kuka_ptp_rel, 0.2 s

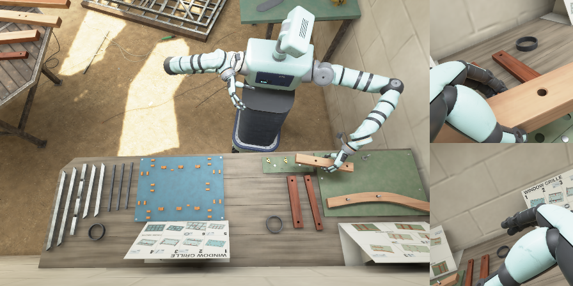R joints 75 90 -7 140 -114 72 -71, 375 -113 1271, 23 91 -35, 97 -25 -1, 81, tips 13 -10 103, 18 89 104, 3 90 105. L joints 47 98 -39 114 112 -39 50, 508 302 981, 1 -55 -84, -100 -1 -1, 39, tips 12 -10 105, 20 -62 105, 5 -62 105. Torso joints 199. Base. Camera 912 -113 2136, -34 -11 -93, -18 98 -5

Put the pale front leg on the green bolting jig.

R: PTP_REL {A1 0.26, A2 -0.08, A3 -0.22, A4 0.01, A5 -0.10, A6 0.11, A7 0.05}
L: PTP_REL {A1 -0.07, A2 0.03, A3 0.02, A4 -0.04, A5 0.12, A6 0.06, A7 -0.17}
L: GRIP(24.5)
SET_base({forward -35.3, left 19.4, turn_left 4.27})
